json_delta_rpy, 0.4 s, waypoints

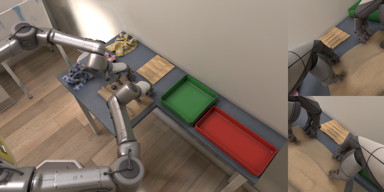R 727 -140 17, 3 9 -100, 98 17 4, 36, tips 14 24 134, 24 76 135, 7 77 135, -12 77 131. L 734 -6 17, 2 -9 -100, -98 17 -4, 36, tips 14 -25 134, 25 -76 135, 6 -77 135, -11 -77 131. Base. Camera 336 -660 968, 35 44 -83, 72 -69 -7

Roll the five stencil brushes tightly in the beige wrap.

{"right": {"position": {"x": 0.0, "y": 0.0, "z": -6.0}, "rotation": {"roll": 0.0, "pitch": -0.2, "yaw": 0.2}, "grip": 0.32, "thumb": {"thumb_x": 0.0, "thumb_y": 3.7, "thumb_z": -0.5}, "index": {"index_x": 0.0, "index_y": -3.0, "index_z": 0.0}, "middle": {"middle_x": 0.0, "middle_y": -2.0, "middle_z": 0.0}, "ring": {"ring_x": 0.0, "ring_y": -5.0, "ring_z": 0.0}}, "left": {"position": {"x": -0.4, "y": 0.6, "z": -4.6}, "rotation": {"roll": 0.0, "pitch": -0.2, "yaw": 0.0}, "thumb": {"thumb_x": -0.2, "thumb_y": -1.0, "thumb_z": 0.3}, "index": {"index_x": 0.0, "index_y": 1.0, "index_z": 0.0}, "middle": {"middle_x": 0.0, "middle_y": 1.0, "middle_z": 0.0}, "ring": {"ring_x": 0.0, "ring_y": 4.0, "ring_z": 0.0}}, "base": {"forward": -0.7, "left": 0.0, "turn_left": 0.0}}
